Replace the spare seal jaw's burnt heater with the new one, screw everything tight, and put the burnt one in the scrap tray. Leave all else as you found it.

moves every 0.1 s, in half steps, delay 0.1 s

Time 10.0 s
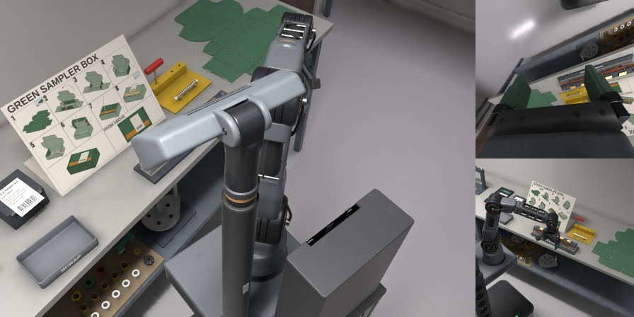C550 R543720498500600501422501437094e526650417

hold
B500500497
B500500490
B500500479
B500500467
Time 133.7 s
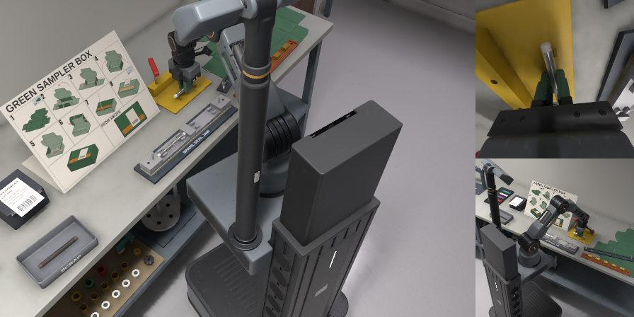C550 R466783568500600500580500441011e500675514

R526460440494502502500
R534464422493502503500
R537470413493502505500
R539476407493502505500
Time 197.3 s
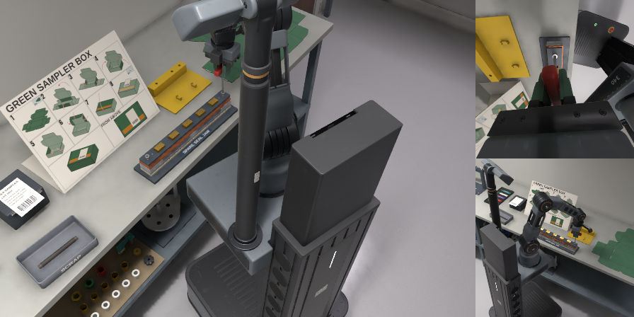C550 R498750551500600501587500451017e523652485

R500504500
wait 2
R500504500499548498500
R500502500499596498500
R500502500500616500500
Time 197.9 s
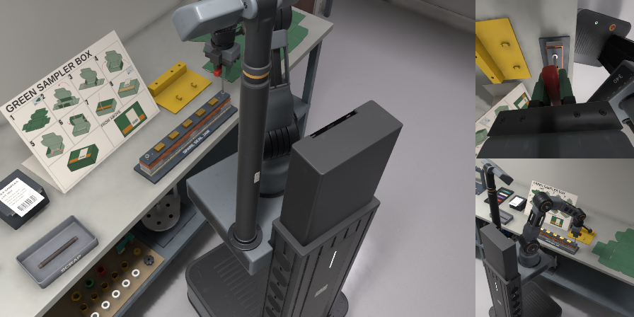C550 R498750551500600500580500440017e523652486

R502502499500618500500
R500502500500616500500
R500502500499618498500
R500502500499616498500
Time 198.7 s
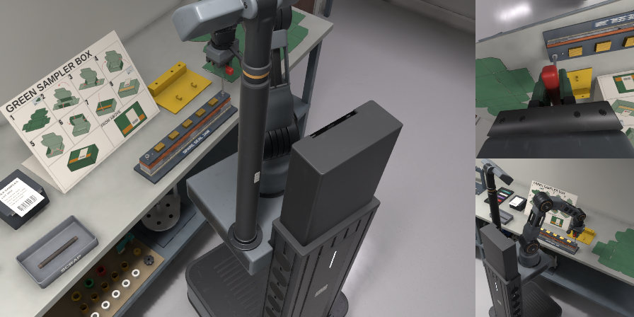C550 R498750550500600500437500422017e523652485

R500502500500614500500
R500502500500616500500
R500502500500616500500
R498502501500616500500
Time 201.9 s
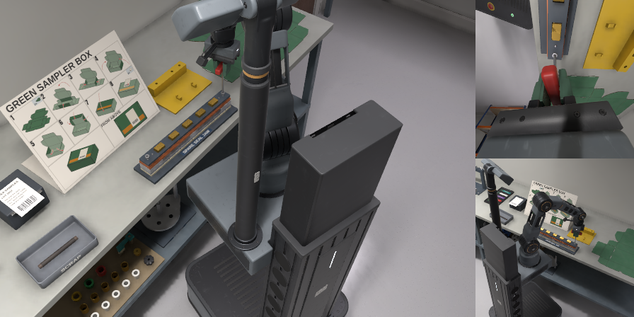C550 R498749550500600500409500541017e523652485

R500500500500384500500
R501498502498386501500
R501500502498386501500
R500500500501386502500
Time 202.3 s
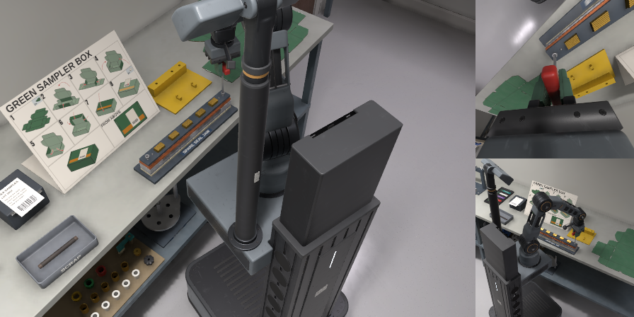C550 R498749551500600500415500448017e523652485

R500500500501386502500
R500500500501386502500
R500500500500386500500
R500500500500386500500
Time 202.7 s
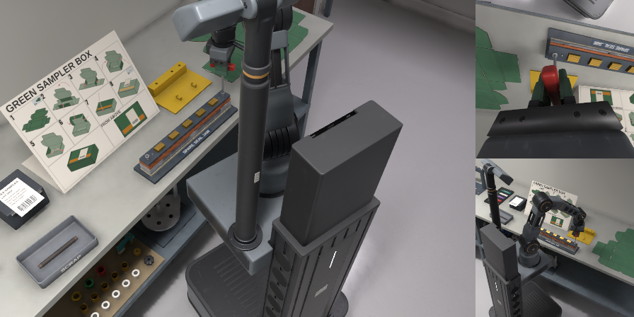C550 R498749551500600500483500402017e523652485

R500500500498386501500
R498500501498386501500
R498500501501384502500
R500500500501386502500
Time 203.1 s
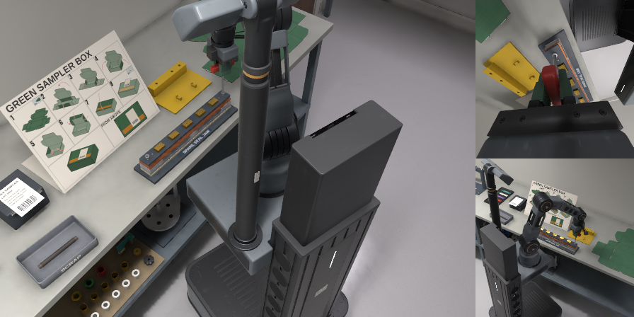C550 R498749551500600499563499422017e523652485

R502500499501386502500
R500500500500392500500
R500502500500434500500
R500506500500476500500
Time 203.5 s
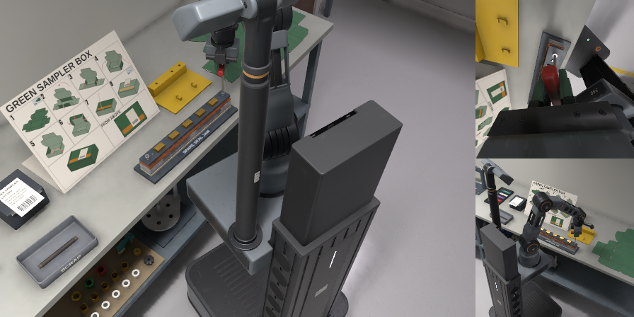C550 R498749551500600500599500485017e523652485

R500510500
R500510500500508500500
R500506500500546500500
R500504500500586500500
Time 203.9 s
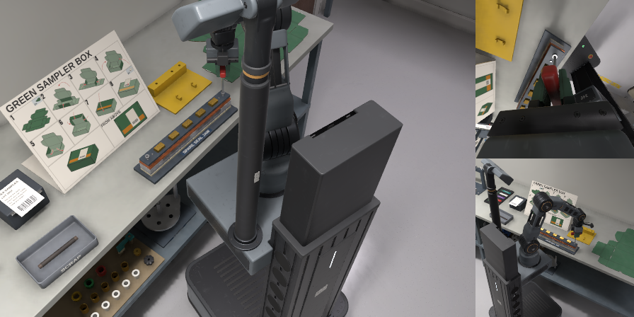C550 R498750551500600500600500503017e523652486

R500504500500606500500
R500504500500612500500
R500504500500612500500
R500504500500612500500
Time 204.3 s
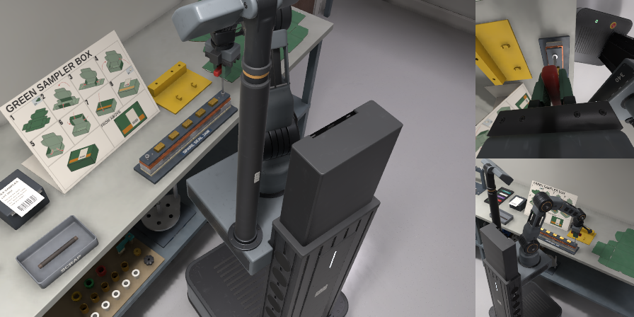C550 R498750551500600500578500438017e523652486

R500504500499612498500
R500504500499612498500
R500504500500610500500
R500504500500612500500
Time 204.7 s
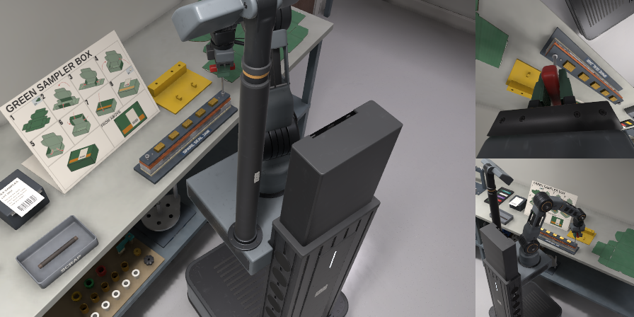C550 R498751551500600500508500400017e523652486

R500504500500612500500
R500504500499612498500
R500504500500612500500
R500504500500612500500
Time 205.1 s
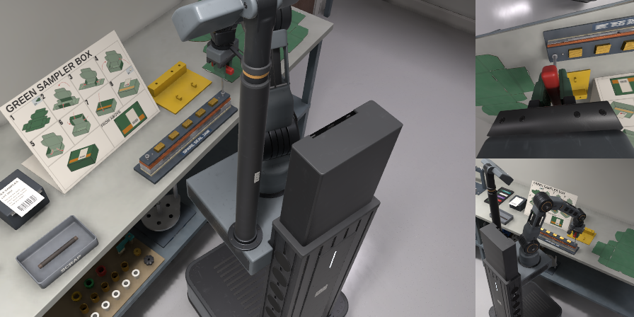C550 R498751551500600500433500426017e523652486

R500504500502612499500
R498504501499610498500
R500504500499610498500
R500504500500612500500
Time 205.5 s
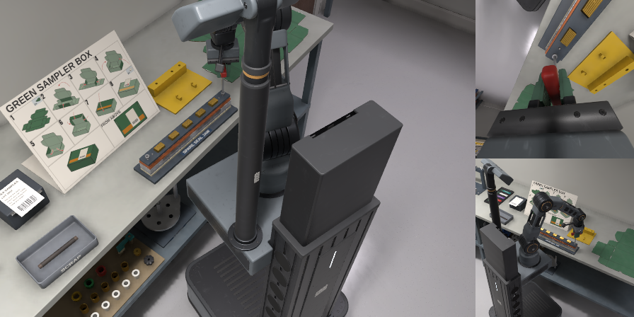C550 R498751550500600500400500498017e523652486

R500504500502612499500
R500504500502612499500
R500504500500612500500
R500504500500612500500
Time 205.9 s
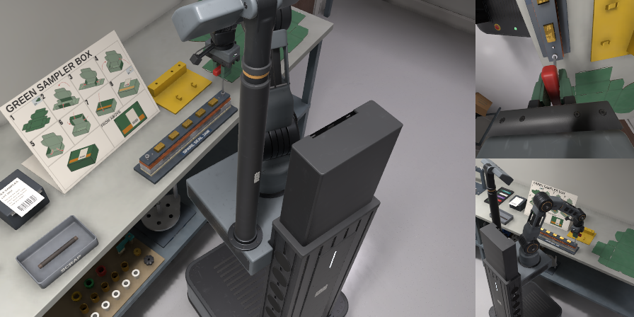C550 R498751550500600500423500564017e523652486

R500504500499610498500
R500504500499610498500
R500504500500612500500
R500504500500604500500
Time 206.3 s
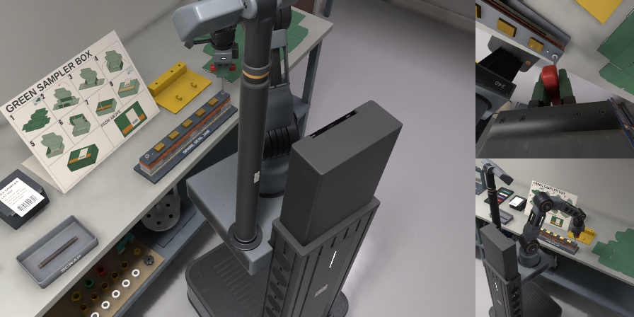C550 R498751551500600500494500600017e523652486

R500504500499566498500
R500504500499526498500
R500504500500506500500
hold
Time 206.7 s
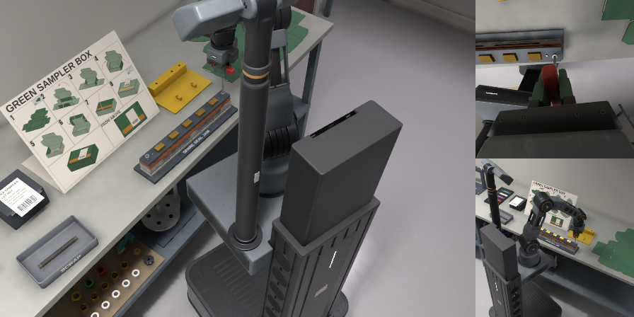C550 R498751551500600500551500586017e523652486

R500502500500500500500
R500498500500496500500
R500494500500492500500
R500490500500490500500
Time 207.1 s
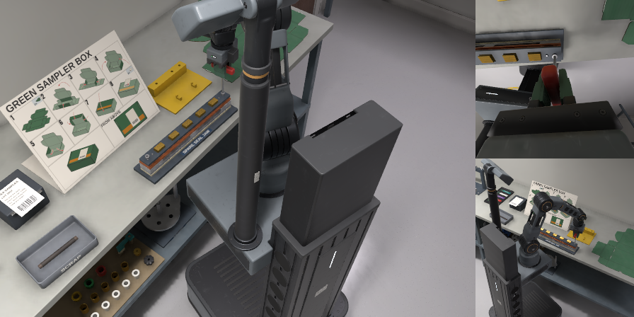C550 R498751551500600500550500586017e523652486

R500490500500486500500
R500494500500480500500
R500498500500470500500
R500500500500438500500
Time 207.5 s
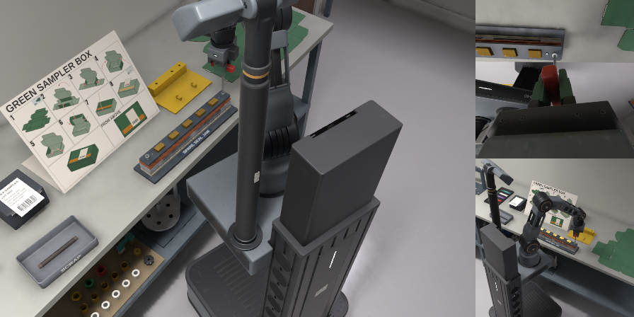C550 R498749551500600500541500591017e523652485

R500500500500404500500
R500500500499390503500
R500500500499386503500
R502500499500384500500
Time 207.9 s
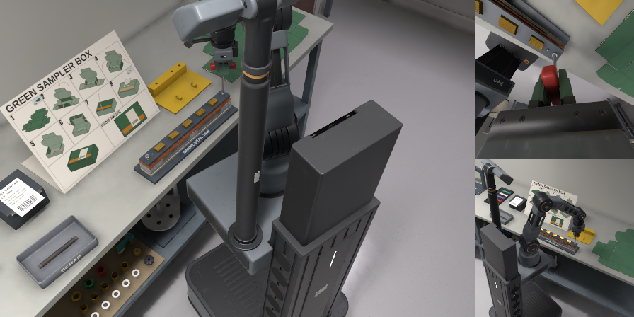C550 R498749551500600500491500600017e523652485

R502500499500386500500
R500500500498388501500
R500500500498386501500
R500500500501384502500
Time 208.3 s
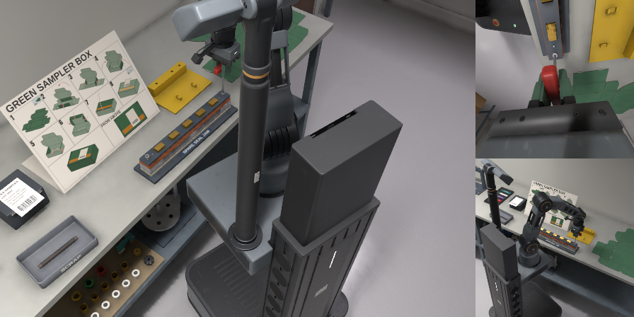C550 R498749550500600500413500550017e523652485

R500500500501386502500
R501500502500386500500
R501500502498386501500
R500498500498388501500
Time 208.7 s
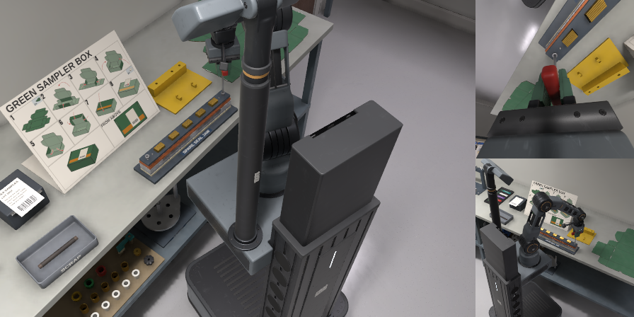C550 R498749550500600500403500477017e523652485

R500500500500386500500
R500500500501384502500
R500500500499386503500
R500500500500386500500
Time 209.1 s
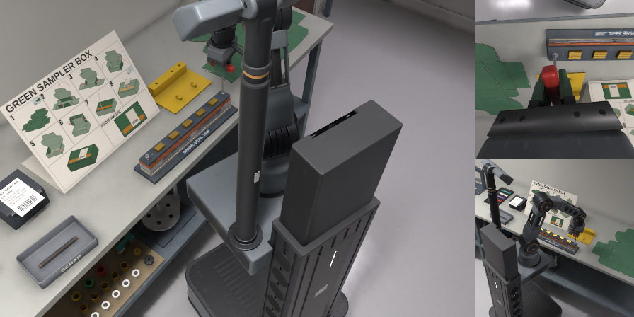C550 R498749551500600500453500412017e523652485

R500500500500384500500
R498500501501386502500
R500500500499386503500
R500500500500386500500
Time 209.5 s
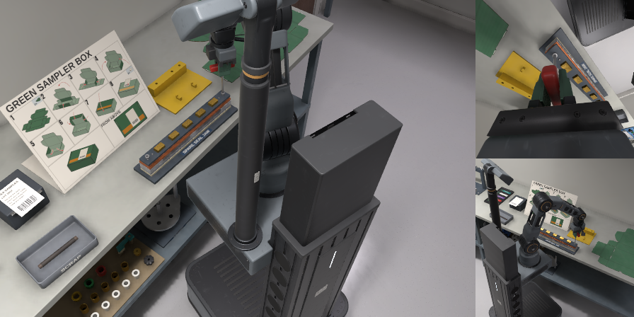C550 R498749551500600500545500411017e523652485

R500500500500384500500
R500500500501384502500
R500500500499394503500
R500502500500434500500
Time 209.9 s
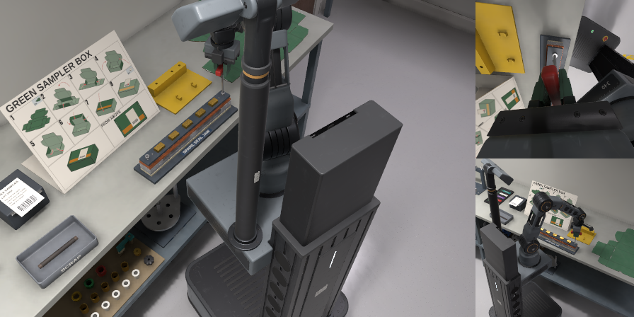C550 R498749551500600500594500465017e523652485

R500506500500476500500
R500510500
R500510500500506500500
R500506500500546500500
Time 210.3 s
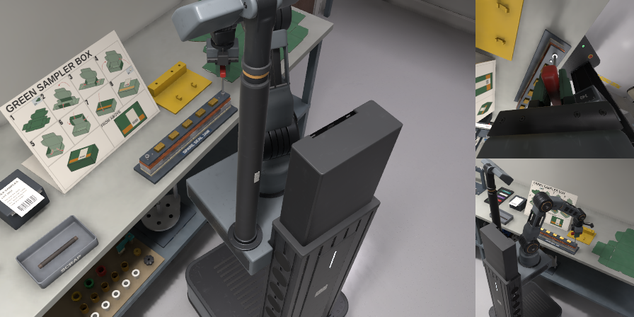C550 R498751551500600500600500505017e523652486

R500504500500586500500
R500504500499606498500
R500504500499612498500
R500504500500612500500
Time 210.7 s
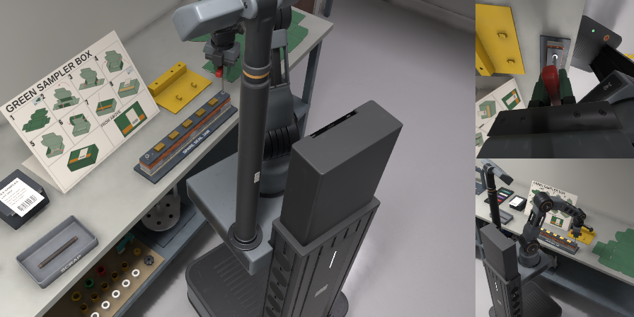C550 R498751551500600500589500455017e523652486

R500506500500612500500
R500506500499612498500
R500506500499612498500
R500506500502610499500
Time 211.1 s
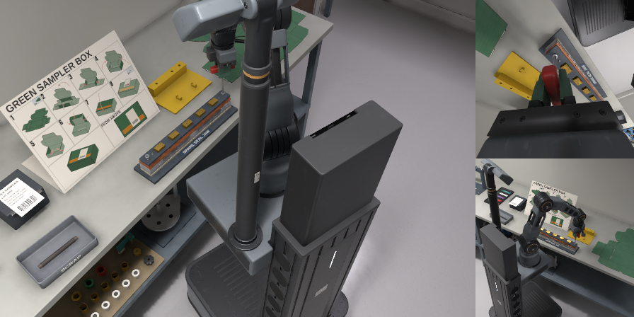C550 R498751551500600500528500404017e523652486

R500506500502612499500
R500506500500612500500
R500506500500612500500
R500506500500610500500
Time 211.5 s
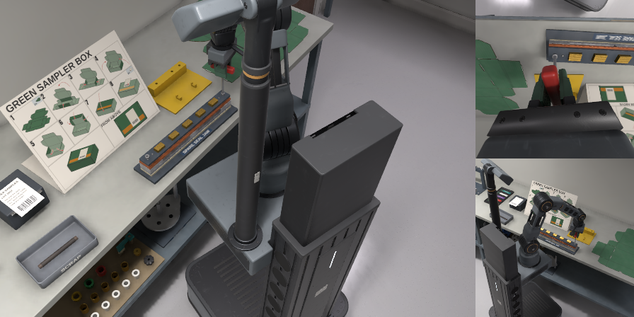C550 R498751551500600500458500409017e523652486

R500506500499612498500
R500506500499612498500
R500506500500612500500
R500506500502610499500
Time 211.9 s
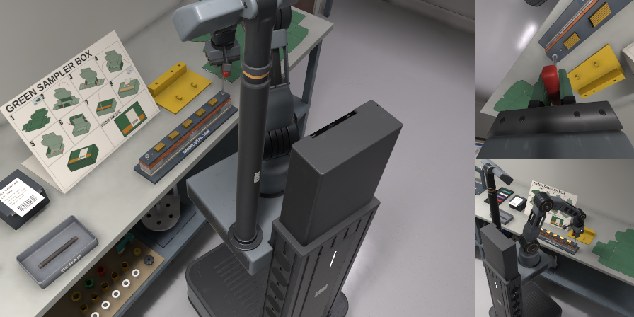C550 R498751551500600500402500478017e523652486

R500506500499610498500
R498506501499612498500
R500506500502612499500
R499506498502612499500
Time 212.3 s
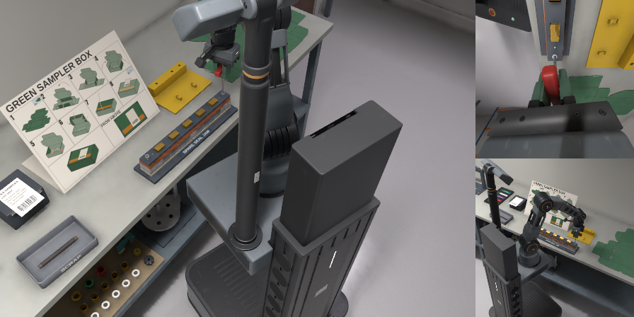C550 R498751551500600499417500556017e523652486

R500506500500612500500
R500506500500612500500
R498506501500612500500
R498506501499610498500
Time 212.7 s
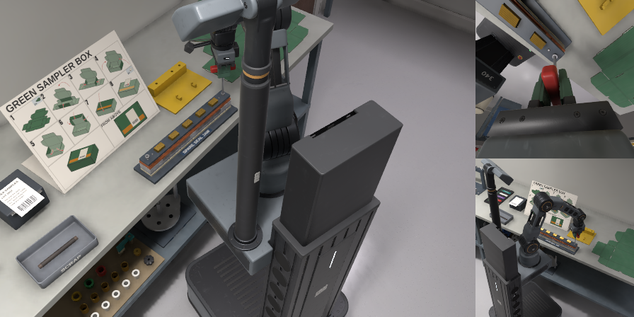C550 R498751550500600500484500599017e523652486

R498506501499604498500
R500506500502566499500
hold
R500506500500506500500
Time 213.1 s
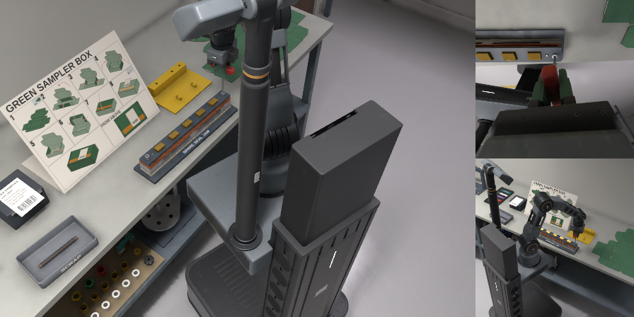C550 R498751551500600500550500587017e523652486

hold
hold
R500500500500496500500
R500494500500492500500
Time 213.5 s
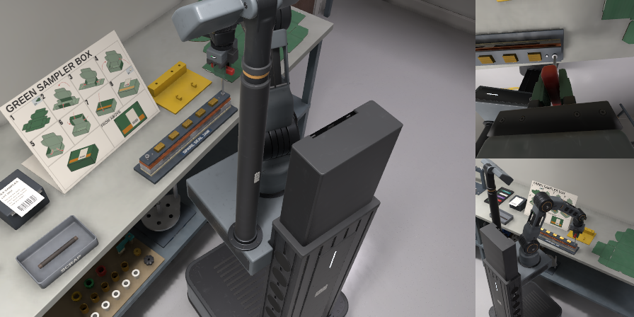C550 R498751551500600500552500586017e523652486

R500490500500488500500
R500490500500486500500
R500494500500480500500
R500498500500470500500
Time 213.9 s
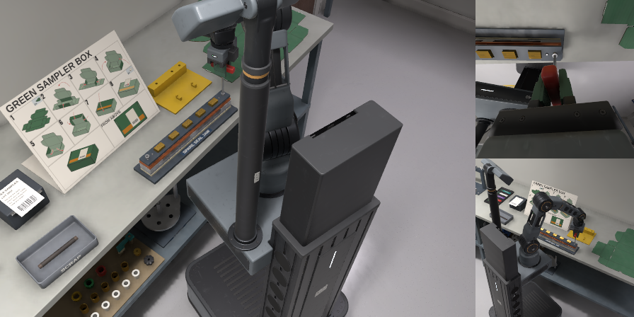C550 R498750550500600500544500590017e523652485

R500500500498438501500
R500500500499404503500
R500500500501388502500
R502500499501388502500
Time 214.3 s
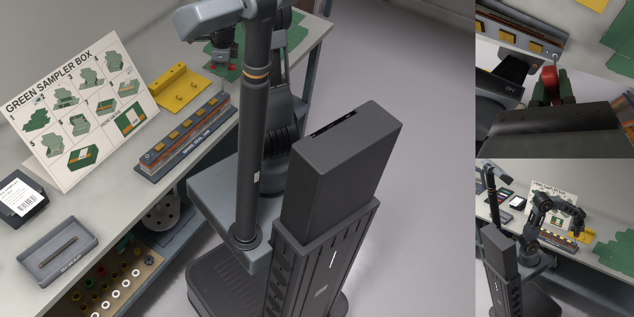C550 R498749551500600500500500600017e523652485

R500500500500388500500
R500500500498386501500
R500500500498386501500
R503500501500388500500
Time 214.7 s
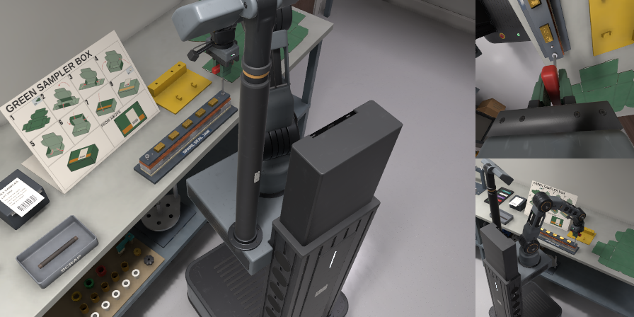C550 R498749550500600500433500574017e523652485

R502500499501386502500
R500500500499384503500
R500500500500384500500
R501500502500384500500
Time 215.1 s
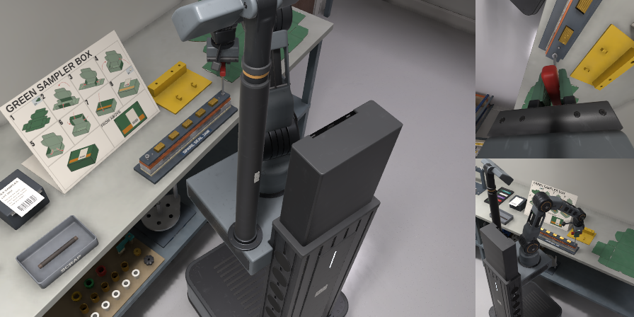C550 R498749550500600500401500488017e523652485

R500500500500388500500
R500500500498386501500
R500500500499386503500
R499500503501386502500
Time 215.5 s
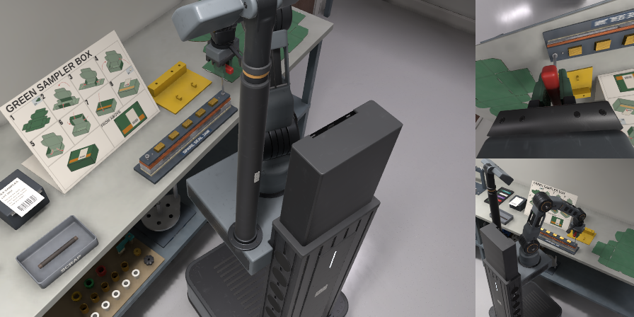C550 R498750551500600500435500424017e523652485

R500500500501384502500
R500500500500384500500
R500500500500386500500
R498500501500388500500
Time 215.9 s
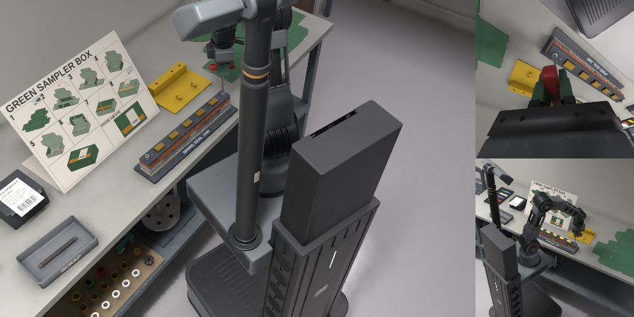C550 R498750551500600500515500401017e523652485

R498500501501386502500
R500500500499386503500
R500500500498386501500
R500500500500394500500
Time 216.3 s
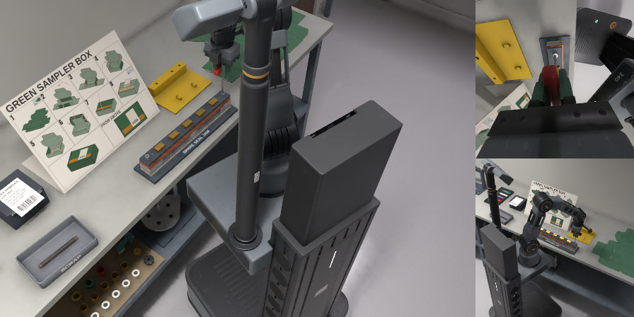C550 R498750551500600500589500455017e523652485

R500504500500432500500
R500506500
R500510500500496500500
R500510500501508502500
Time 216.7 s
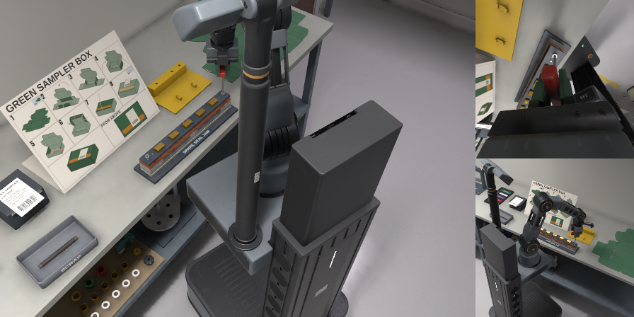C550 R498750551500600500600500505017e523652486

R500506500500548500500
R500506500500592500500
R500506500500612500500
R500506500502618499500
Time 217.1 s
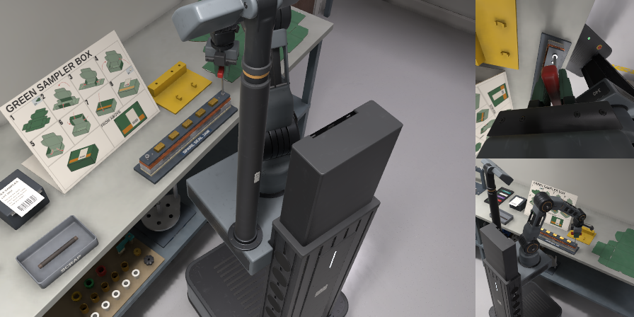C550 R498751551500600500596500472017e523652486

R500506500499618498500
R500506500500620500500
R500506500500620500500
R500506500500620500500
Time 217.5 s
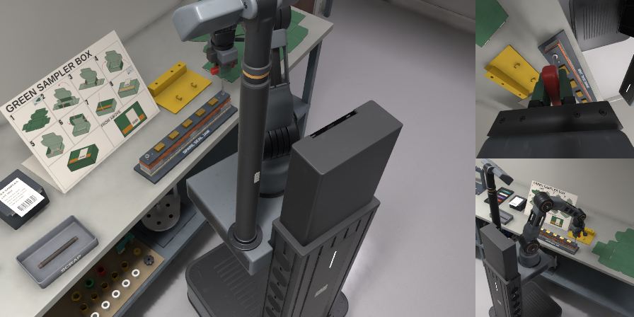C550 R498751551500600500541500409017e523652486

R500506500500620500500
R500506500500620500500
R500506500500620500500
R500506500499620498500
